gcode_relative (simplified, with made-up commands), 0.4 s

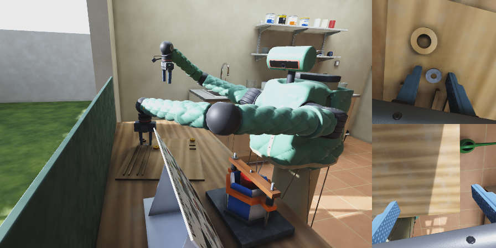R 568 -558 1174, 0 0 -100, 0 -100 0, 110. L 788 -235 881, -1 0 -100, -93 37 0, 38. Camera 991 786 1344, -37 -87 -32, -92 38 3

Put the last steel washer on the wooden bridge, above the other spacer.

T1 G91 G1 X-0.2 Y-0.2 Z0.0
T2 G91 G1 X0.1 Y-0.2 Z-0.3 A0.5 B-0.2 C-0.1 S0.0
